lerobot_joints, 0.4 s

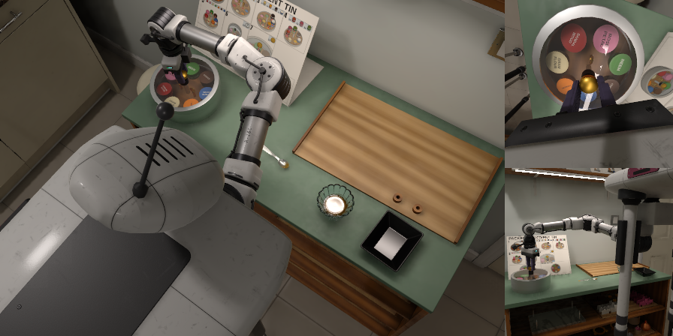R joints -11 103 -98 82 -77 84 154, 603 460 116, 1 -1 -100, 89 46 0, 31. Torso joints 639. Base. Camera 45 -337 1312, 31 32 -89, 58 -81 -9
{"j1.pos": -11.2, "j2.pos": 102.5, "j3.pos": -98.4, "j4.pos": 82.4, "j5.pos": -76.7, "j6.pos": 84.1, "j7.pos": 154.4, "grip.pos": 28, "t1.pos": 638.7, "forward.pos": 0.0, "left.pos": 0.0, "turn_left.pos": 0.0}

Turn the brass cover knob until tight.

{"j1.pos": -11.2, "j2.pos": 102.6, "j3.pos": -98.4, "j4.pos": 82.4, "j5.pos": -76.7, "j6.pos": 84.1, "j7.pos": 154.5, "grip.pos": 37, "t1.pos": 638.7, "forward.pos": -0.2, "left.pos": 0.0, "turn_left.pos": 0.0}
